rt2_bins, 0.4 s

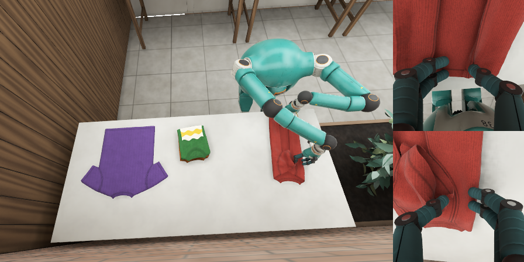R 603 66 840, 8 -16 -98, 14 98 -14, 29, tips 0 -24 146, 12 22 146, -12 22 147. L 304 41 830, -5 -15 -99, -1 -99 15, 29, tips 0 24 146, 12 -22 146, -12 -22 147. Base. Camera 904 -509 1963, -43 -1 -90, 6 100 -4

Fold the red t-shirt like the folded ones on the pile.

0 129 130 138 139 127 130 195 128 128 128 128 128 128 128 128 128 130 133 139 141 128 128 196 128 128 128 128 127 128 128 128 128 128 128 128
